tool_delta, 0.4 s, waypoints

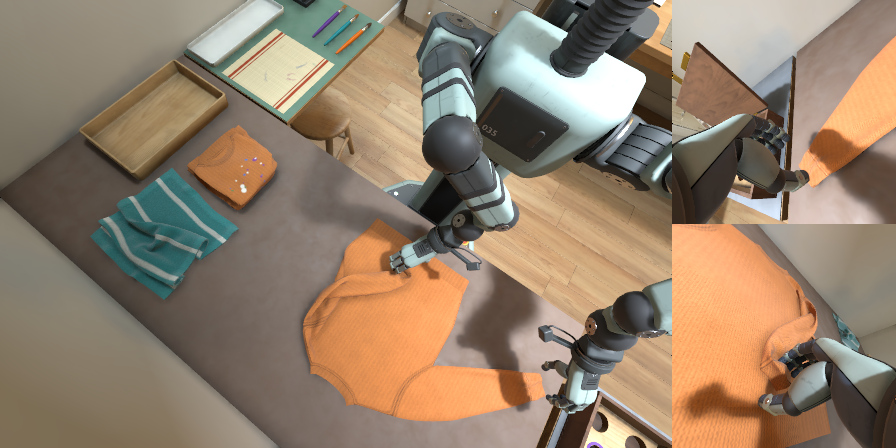R 242 818 213, -1 100 1, -93 -1 -36, 45, tips 12 10 105, 18 68 105, 3 69 105, -11 68 102. L 502 734 -59, 0 100 0, -2 0 100, 44, tips 12 -11 104, 18 -67 105, 3 -67 105, -10 -68 102. Base. Camera 1616, 6 93 37, 100 -7 0

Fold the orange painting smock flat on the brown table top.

R500500500500500500488t501512499i500492500m500495500r500494500 L500500500500500500501t500500500i500500500m500500500r500500500 B500500500
